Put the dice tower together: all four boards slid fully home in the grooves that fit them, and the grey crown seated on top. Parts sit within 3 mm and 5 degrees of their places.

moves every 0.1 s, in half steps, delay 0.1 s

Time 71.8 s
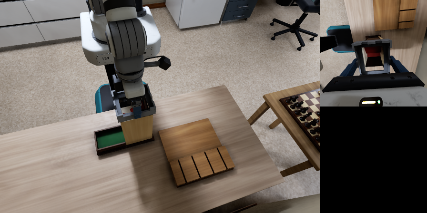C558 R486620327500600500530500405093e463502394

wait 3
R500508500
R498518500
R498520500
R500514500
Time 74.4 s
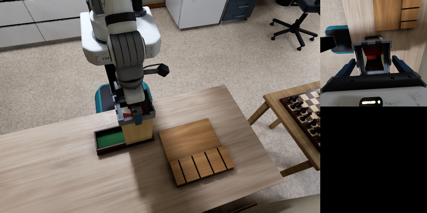C558 R486627327501600500530500405110e464504390

R524436488
R550444476
R579470461
R595498451
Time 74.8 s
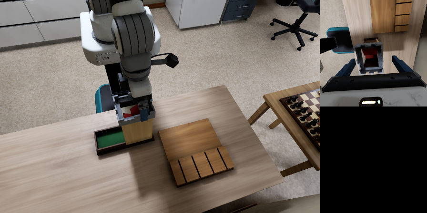C558 R492615324501600500530500405110e464502394

R603522449
R603534447
R599544450
R595552451
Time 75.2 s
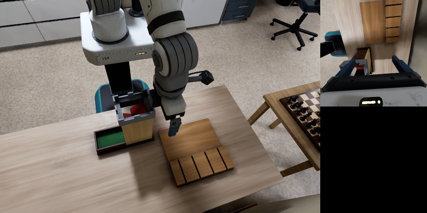C558 R513619313500600501530500405110e474509384

R592562454498502499500
R588568454
R582574458
R577580459
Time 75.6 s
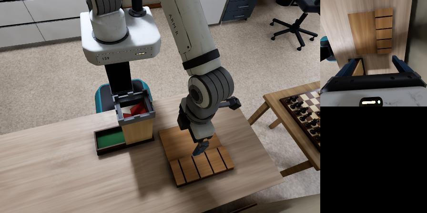C558 R531632304500600500529500404110e487522372

R569590463
R562596467
R549600474500500498500
R537598481
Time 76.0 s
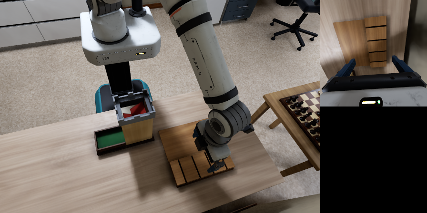C558 R545649297500600500529500404110e498538362

R520580489
R509556496
R502528500
hold
